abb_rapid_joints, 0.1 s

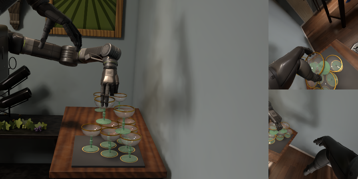R joints 119 67 -71 118 -88 101 -130, 373 -293 500, 0 0 -100, 100 0 0, 96, tips 15 -12 123, 21 106 124, 4 106 125, -13 107 122, -28 104 102. L joints 75 22 -66 74 95 -75 -43, 518 16 239, 0 1 -100, -1 100 1, 83, tips 15 2 125, 24 -96 126, 6 -97 125, -10 -42 56, -22 -42 51. Torso joints 330. Camera 559 -1388 641, 6 97 -24, 100 -4 6
T_ROB_R: MoveAbsJ [119.4,67.5,-71.1,117.5,-87.9,101.3,-130.4], vmax, fine, tool0;
T_ROB_R: g_MoveTo 96.0;
T_ROB_R: Set_thumb [15.0,-12.0,123.1];
T_ROB_R: Set_index [21.1,105.6,124.2];
T_ROB_R: Set_middle [4.0,106.3,125.3];
T_ROB_R: Set_ring [-12.5,106.7,121.6];
T_ROB_R: Set_little [-28.2,104.4,102.2];
T_ROB_L: MoveAbsJ [75.4,21.6,-66.1,74.2,95.3,-75.4,-42.7], vmax, fine, tool0;
T_ROB_L: g_MoveTo 82.9;
T_ROB_L: Set_thumb [15.1,1.5,124.9];
T_ROB_L: Set_index [23.8,-96.2,125.6];
T_ROB_L: Set_middle [6.0,-96.5,125.4];
T_ROB_L: Set_ring [-10.2,-42.2,55.9];
T_ROB_L: Set_little [-21.9,-42.1,50.7];
Set_torso [330.3];

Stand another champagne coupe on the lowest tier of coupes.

T_ROB_L: MoveAbsJ [75.2,21.5,-66.0,74.3,95.1,-75.0,-43.3], vmax, fine, tool0;
T_ROB_L: g_MoveTo 68.1;
T_ROB_L: Set_thumb [15.7,-11.0,126.0];
T_ROB_L: Set_index [23.2,-89.1,126.6];
T_ROB_L: Set_middle [6.4,-90.6,125.5];
T_ROB_L: Set_ring [-10.4,-42.4,55.8];
T_ROB_L: Set_little [-21.5,-42.1,50.6];
